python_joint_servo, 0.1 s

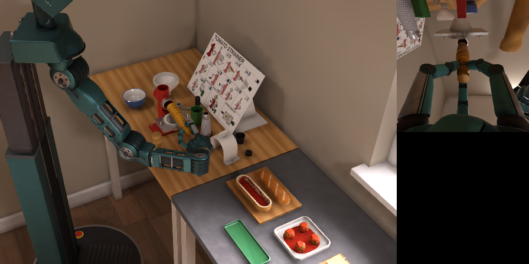R joints 18 32 64 73 -103 -151, 474 84 1032, -47 88 4, -74 -42 53, 19, tips 0 -17 150, 15 9 151, -16 9 151. Torso joints 704. Base. Camera 563 -1535 2335, -2 77 -63, 100 3 0
arm.servo_j([0.322, 0.556, 1.117, 1.276, -1.793, -2.634])
arm.gripper.move(0.019)
arm.move_thumb(0.000, -0.017, 0.150)
arm.move_index(0.015, 0.009, 0.151)
arm.move_middle(-0.016, 0.009, 0.151)
torso.move(0.704)
base.move(0.000, 0.000, 0.000)

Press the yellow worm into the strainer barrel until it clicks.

arm.servo_j([0.286, 0.553, 1.147, 1.261, -1.786, -2.656])
arm.gripper.move(0.033)
arm.move_thumb(0.000, 0.016, 0.128)
arm.move_index(-0.027, -0.014, 0.110)
arm.move_middle(0.025, -0.014, 0.112)
